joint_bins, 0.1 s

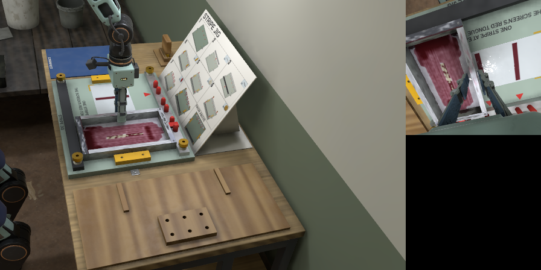R joints 2 37 -5 113 6 30 -11, 476 -45 51, 0 0 -100, -1 100 0, 28. Torso joints 392. Base. Camera 251 -1200 943, 31 71 -63, 94 -31 12

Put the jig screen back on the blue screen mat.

128 129 128 128 128 127 128 52 128 128 128 128
